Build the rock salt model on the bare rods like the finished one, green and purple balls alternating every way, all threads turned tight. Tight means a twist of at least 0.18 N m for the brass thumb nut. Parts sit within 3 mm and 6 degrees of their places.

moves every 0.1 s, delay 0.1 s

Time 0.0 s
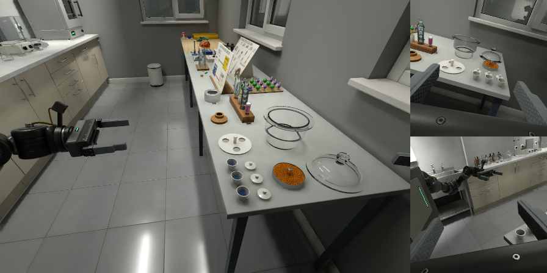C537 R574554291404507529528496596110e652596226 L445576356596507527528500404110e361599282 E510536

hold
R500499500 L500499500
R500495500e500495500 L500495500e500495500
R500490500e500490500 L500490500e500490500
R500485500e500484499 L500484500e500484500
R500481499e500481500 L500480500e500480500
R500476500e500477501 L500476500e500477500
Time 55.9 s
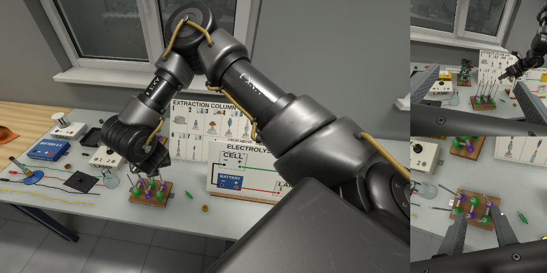C544 R459625349483585551597507521037e500521347 L368573274543507590590500457110e367596161 E462544

R547465532495535510500
R550472535492535512500
R553477535490534513500
R555480535489533513500
R556481534489532513500e587498512
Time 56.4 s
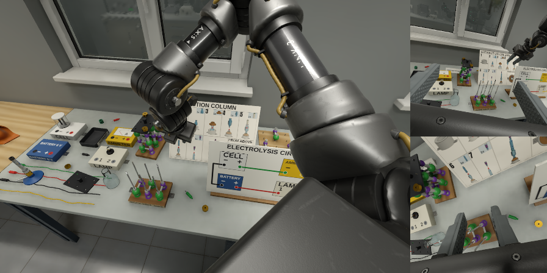C544 R480610363495588547591523467037e525512354 L368573274543507590590500457110e367596161 E462544

R557483532490533514500e589503506
R558488530490532514500e587515502
R560502527491532514500
R560517524492533514500
R560525521493533514500
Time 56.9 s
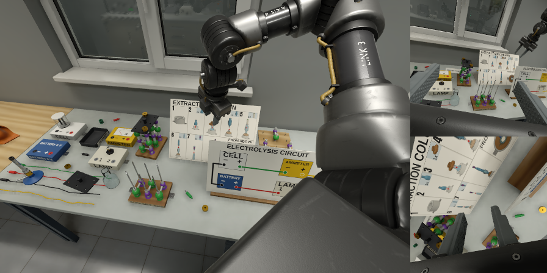C544 R509604379495594533551531420037e569517358 L368573274543507590590500457110e367596161 E462544

R559527518493533515500
R559526513493533515500
R560526510494534515500
R560526509493533514500
R559528508492533513500
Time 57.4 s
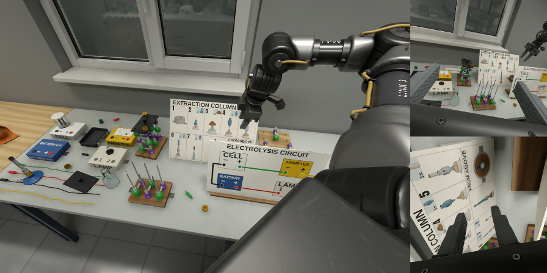C544 R542618388486596526483523404037e610545345 L368573274543507590590500457110e367596161 E462544

R559532507490533510500
R557535505487533506500
R555537504485533502500
R553539502484533498500
R551542501483532495500
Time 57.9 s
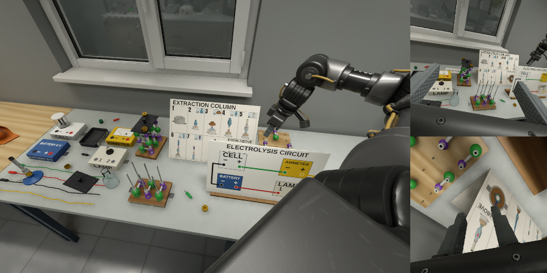C544 R569633391484598515435502424037e620557336 L368573274543507590590500457110e367596161 E462544

R550542499483532494500
R550543499483532492500e478501522 Le500500501
R551543498483531491500
R551546496484530491500
R547544495487526492500
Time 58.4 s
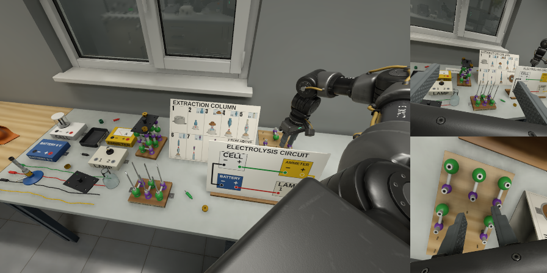C544 R597656390498599488403495475037e608558348 L368573274543507590590500457110e367596161 E462544

R530532497493516495500
R516522498497508497500
R507511498
R502503499
hold
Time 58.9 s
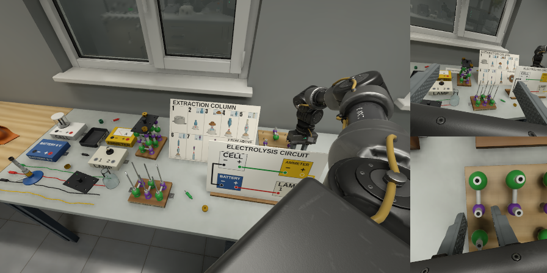C544 R607669389500598479400499496037e600565352 L368573274543507590590500457110e367596161 E462544

hold
hold
R500512500
R500523500
R500527500
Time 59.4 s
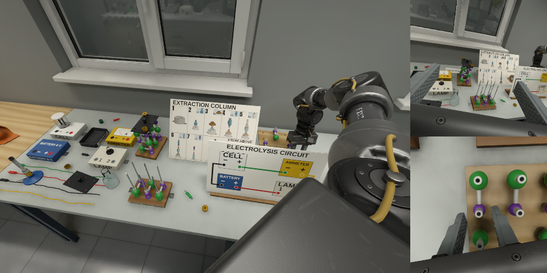C544 R608672389501598479400500496037e598568353 L368573274543507590590500457110e367596161 E462544

R500523501
R500515500
hold
hold
R500499500500500500479
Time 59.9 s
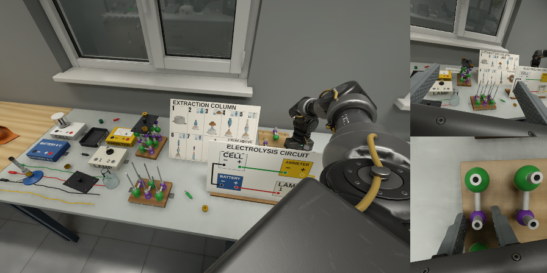C544 R608680389501598479400500496037e596572354 L368573274543507590590500457110e367596161 E462544

hold
hold
hold
hold
hold
R500493500
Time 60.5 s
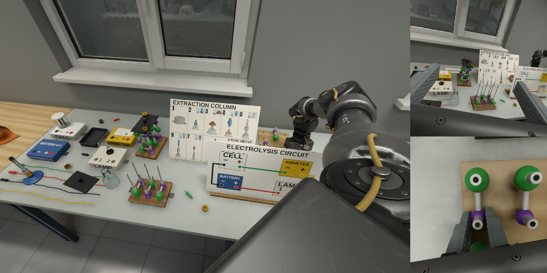C544 R608680389501598479400500496021e595572354 L368573274543507590590500457110e367596161 E462544

R500483500
R500468500
R498457500501499501500
R487448502505494505500
R474445503511488510500
